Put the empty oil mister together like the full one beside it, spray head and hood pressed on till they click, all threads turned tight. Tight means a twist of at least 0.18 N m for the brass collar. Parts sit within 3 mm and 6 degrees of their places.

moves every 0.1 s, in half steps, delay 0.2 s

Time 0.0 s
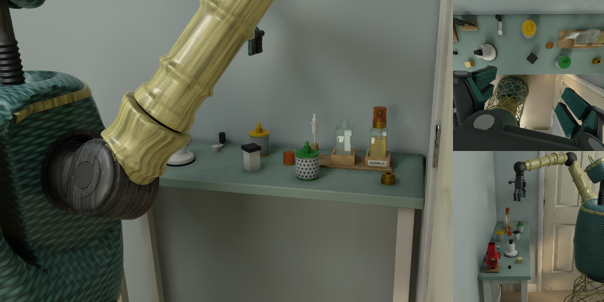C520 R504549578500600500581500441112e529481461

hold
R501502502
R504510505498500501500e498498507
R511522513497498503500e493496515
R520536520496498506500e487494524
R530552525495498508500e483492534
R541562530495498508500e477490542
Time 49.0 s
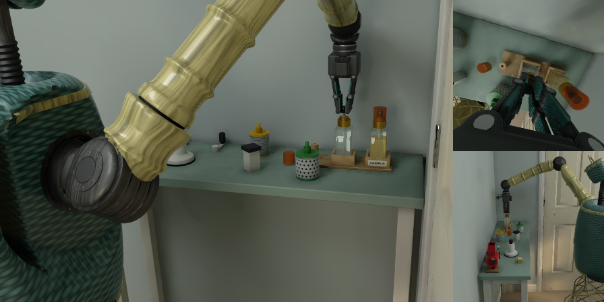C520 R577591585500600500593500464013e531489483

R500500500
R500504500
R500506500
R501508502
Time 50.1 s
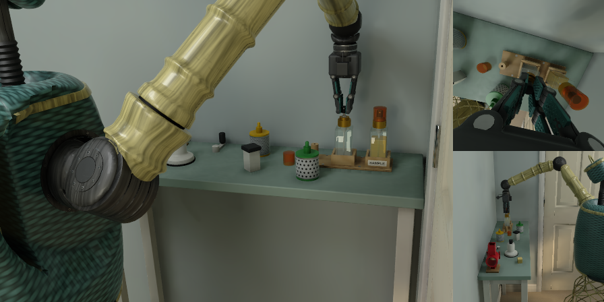C520 R578591585500600500593500464013e531489483

R499496498
hold
R499500498
R502504499
R500506500
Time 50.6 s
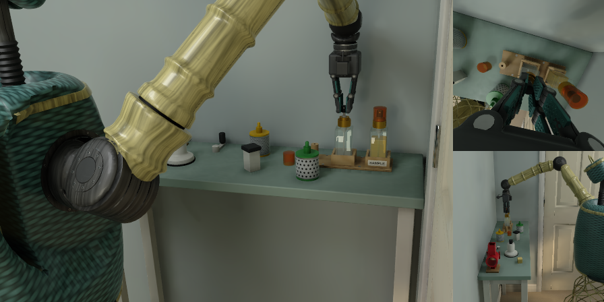C520 R578591585500600500593500464013e531489483

R500508500
hold
hold
R500502500
R499500498
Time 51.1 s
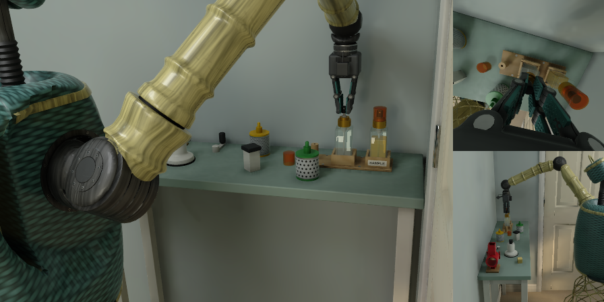C520 R578591585500600500593500464013e531489483

R499498498
R499498498
hold
R500504500
R500506500
R499508498
hold
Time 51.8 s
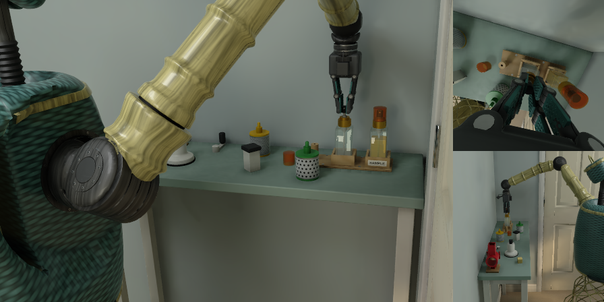C520 R578591584500600500593500464013e531489483

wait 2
R502502499
R502498499e504502499
R500496500e503502497
Re502500499
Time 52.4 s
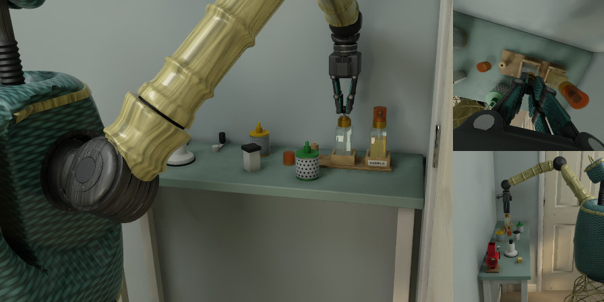C520 R578591584500600500593500464013e532489483

R500500500
R501504502
R500508500
R500508500
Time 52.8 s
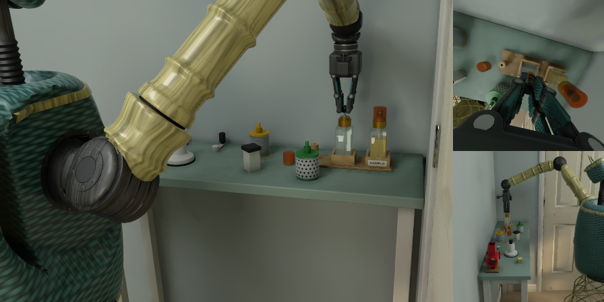C520 R578591584500600500593500464013e532489482

hold
R499506498
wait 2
R500502500
R500500500
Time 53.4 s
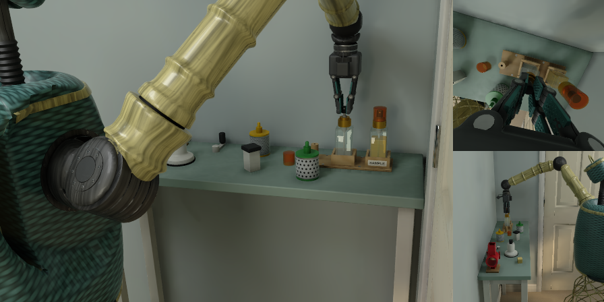C520 R578591584500600500593500464013e532489482

R497498499
R495496498
R496500499
R498504501
R498506501
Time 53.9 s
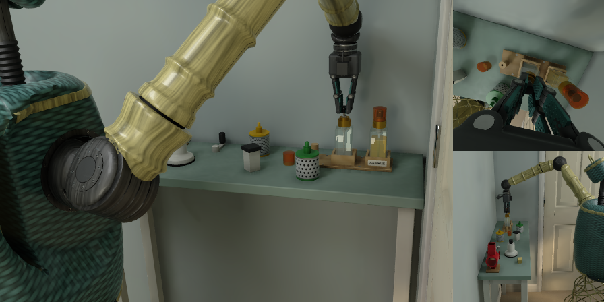C520 R577591584500600500593500464013e532489482

R498508501
hold
hold
R500504500
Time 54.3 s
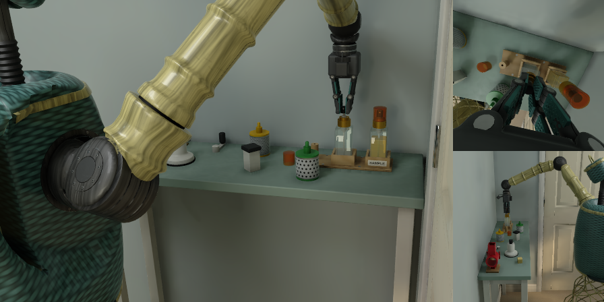C520 R577592584500600500593500464013e532489483

R501504502
R501508502
R500512500
R500516500
R500518500
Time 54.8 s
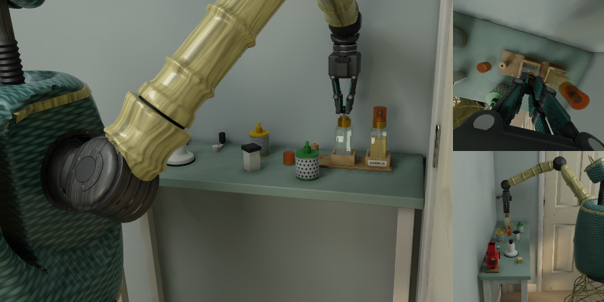C520 R577592585500600500593500464013e532489483

R500520500
R500522500
R500524500
R500526500
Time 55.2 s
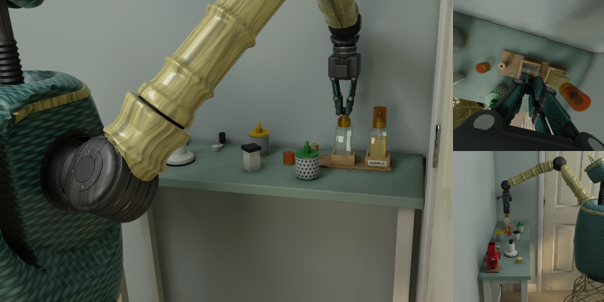C520 R577593585501600500593500464013e532489483

hold
hold
R500516500
R500512500
R500508500
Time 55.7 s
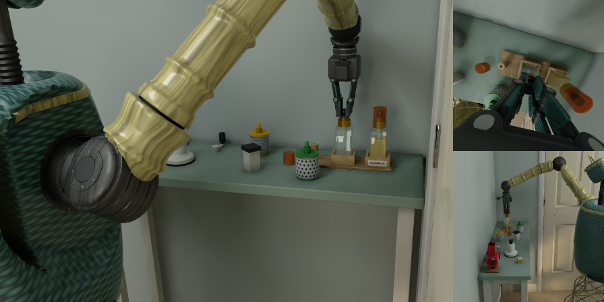C520 R577594585500600500593500464013e532490483

R500504500
hold
hold
R500500500
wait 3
R498500501500500500515
hold
R500500500
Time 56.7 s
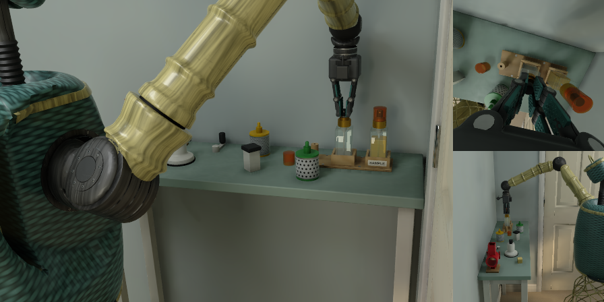C520 R577594585500600500593500464013e532490483

hold
hold
hold
R498478501499504498521
R492456501499508498500
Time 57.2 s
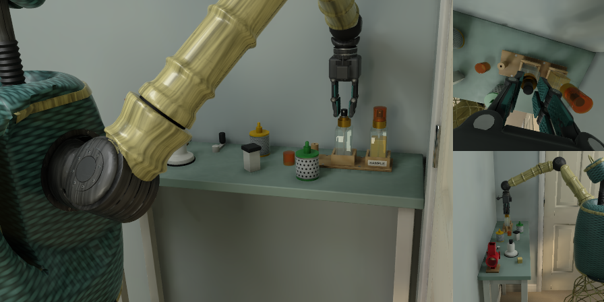C520 R578594585500600500593500464028e532490483

R463448505500512500500
R437458508500514500500
R421488512500512500500
R416518514500512500500e466478512
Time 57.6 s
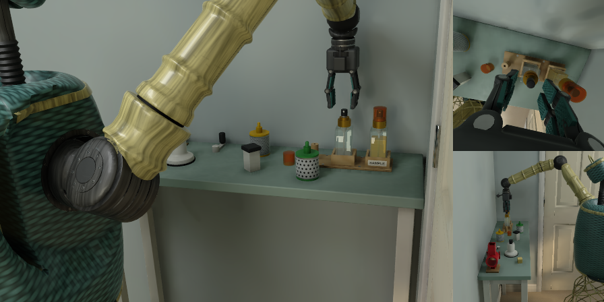C520 R573585585500600500590500457049e525483483

R419542512498512501500
R424554513498514501500
R430560513500514500500
R436568511501512502500
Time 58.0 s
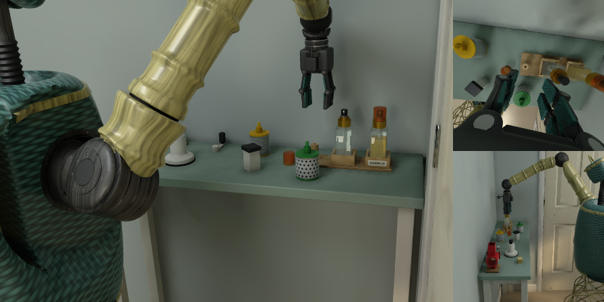C520 R555590588501600499586499449049e518479488

R447576507501512502500
R460580506500512500500e493514539
R472572504500512500500e498518535
R484558502501512502500
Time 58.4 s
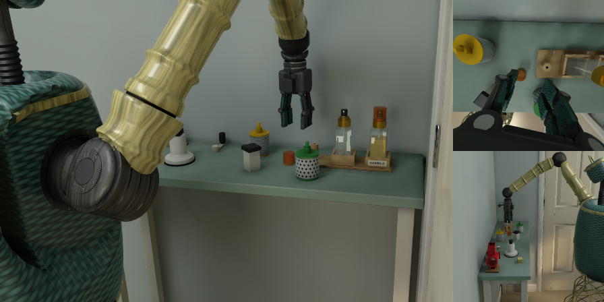C520 R542606590501600499581499441049e514481497

R494538500503508501500
R498522501502506499500
R497512499
hold
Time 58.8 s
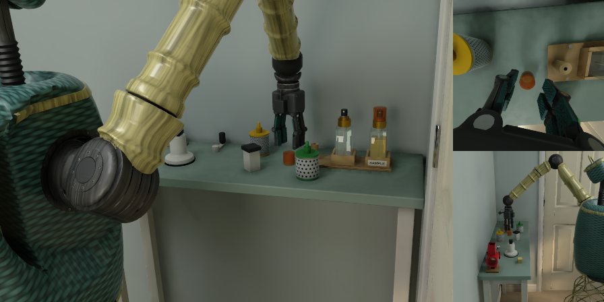C520 R539617591500600500576500435049e513483502

hold
R500500500
hold
hold
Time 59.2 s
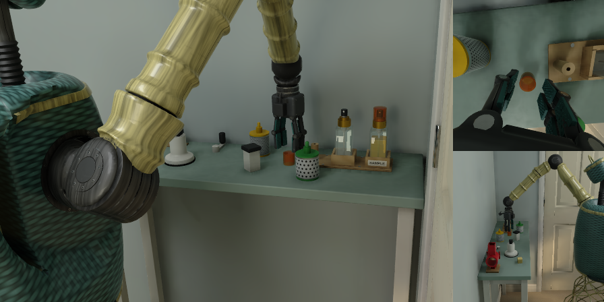C520 R539618591500600500575500434049e513484502

R497512499
R497526499
R498534501
R500532500
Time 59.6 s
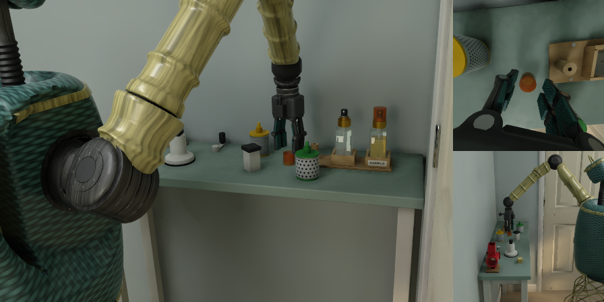C520 R539621591500600500575500434049e513485504

R499522498
R497512499500500500473
R498506501
R500504500
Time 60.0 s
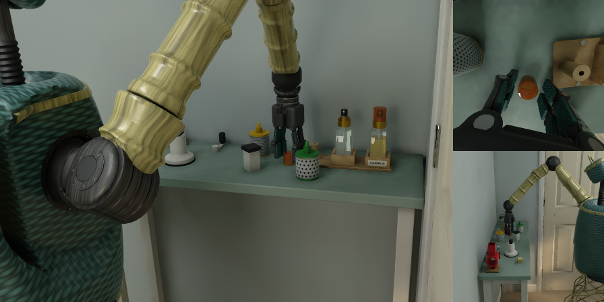C520 R538627590500600500575500434049e514487506

hold
hold
hold
hold
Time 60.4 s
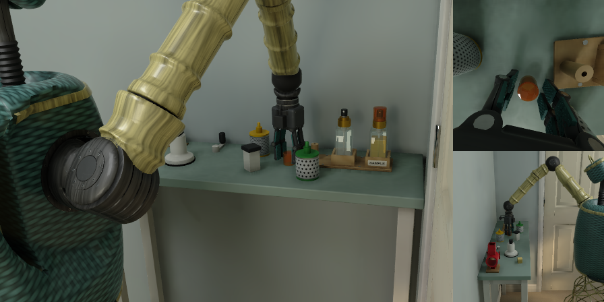C520 R538627590500600500575500434039e514487506

hold
hold
R503472501
R508444499
R522422496
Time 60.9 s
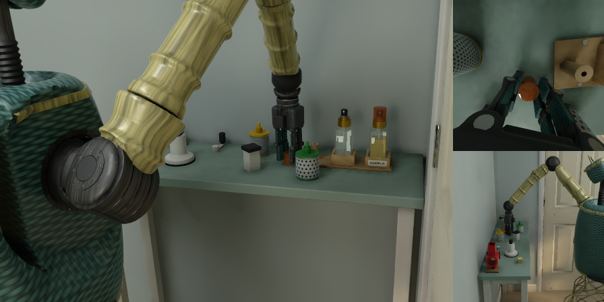C520 R538627590500600500575500434032e514486505

R538412494e508478452
R550412492e514484452
R559414491e514488457
R560418491e514492463
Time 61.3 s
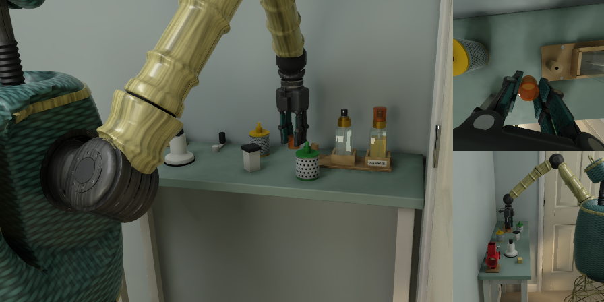C520 R545609590500600500575500434032e515481495

R565420491e514494467
R569424490e516498473
R573428490e517504477
R579440490e522510484
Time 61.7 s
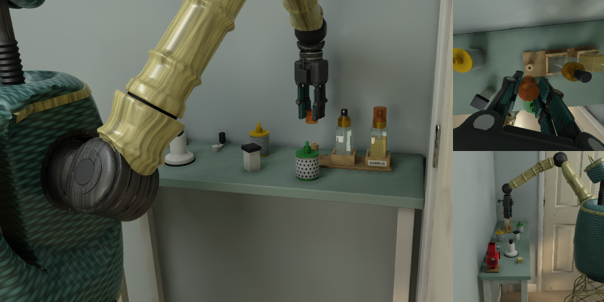C520 R559591587500600500575500434032e518480487

R579460490e526516490
R557502492
R526540497
R507544502
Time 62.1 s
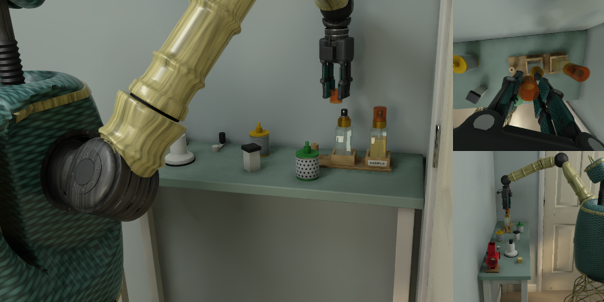C520 R576580585500600500575500434032e524483485

R498526501
R497512499
hold
R500502500
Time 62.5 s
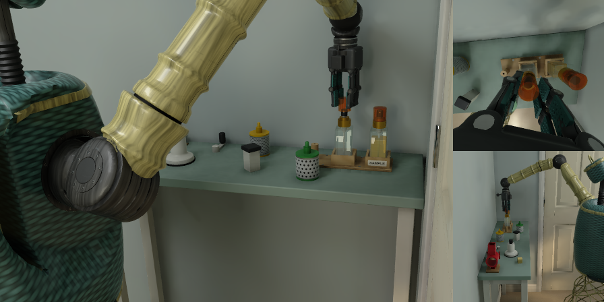C520 R578588585500600500575499434032e525485487

hold
hold
hold
hold
hold
